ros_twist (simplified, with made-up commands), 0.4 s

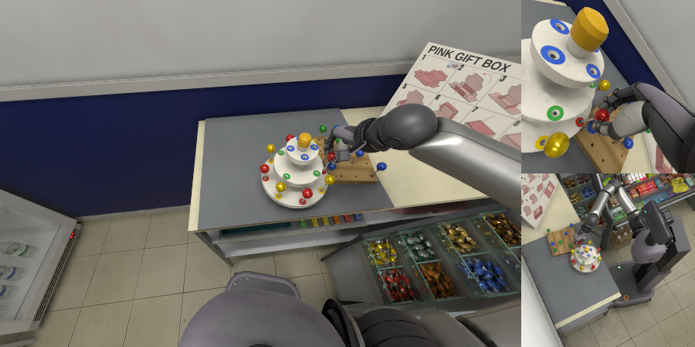R 450 -126 139, -3 4 -100, 94 35 -2, 19, tips 13 23 105, 20 54 105, 5 55 105, -8 35 48. Base. Head 9 56. Camera 120 9 512, 55 9 -83, 16 -99 0

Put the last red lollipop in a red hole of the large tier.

twist: {linear: {x: 0.000, y: 0.000, z: -0.016}, angular: {x: 0.00, y: 0.00, z: 0.00}}
gripper: {position: 0.022}
thumb: {thumb_x: -0.002, thumb_y: -0.037, thumb_z: 0.009}
index: {index_x: 0.002, index_y: 0.018, index_z: 0.003}
middle: {middle_x: 0.001, middle_y: 0.021, middle_z: 0.006}
ring: {ring_x: 0.000, ring_y: 0.000, ring_z: 0.000}
cmd_vel: {linear: {x: 0.000, y: 0.000}, angular: {z: 0.000}}
head: {pan: 0.00, tilt: 0.00}
